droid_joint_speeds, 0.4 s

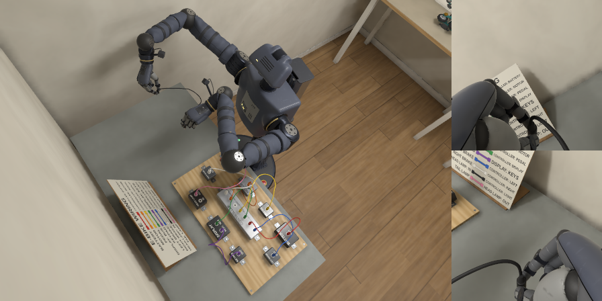R joints 122 61 -104 94 125 -75 13, 497 -237 283, -37 27 -89, 84 51 -20, 0, tips 14 36 124, 16 58 126, 7 44 65, -10 41 58, -20 38 54. L joints 109 12 -82 125 54 -115 114, 447 -20 280, 42 -3 -91, -89 -19 -41, 0, tips 15 -38 124, 17 -59 125, 6 -45 62, -10 -42 57, -20 -38 54. Torso joints 645. Base. Camera 730 612 1448, -30 -34 -89, -88 45 12

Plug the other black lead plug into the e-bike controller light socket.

[0.00, 0.00, 0.00, 0.01, 0.00, 0.00, 0.00, 1.00, 0.000, 0.000, 0.000, 0.000, 0.000, 0.000, 0.000, 0.000, 0.000, 0.000, 0.000, 0.000, 0.000, 0.000, 0.000, 0.00, 0.00, 0.01, 0.01, 0.01, -0.01, 0.00, 1.00, 0.000, 0.000, 0.000, 0.000, 0.000, 0.000, 0.000, 0.000, 0.000, 0.000, 0.000, 0.000, 0.000, 0.000, 0.000, 0.000, -0.028, -0.003, 0.574]
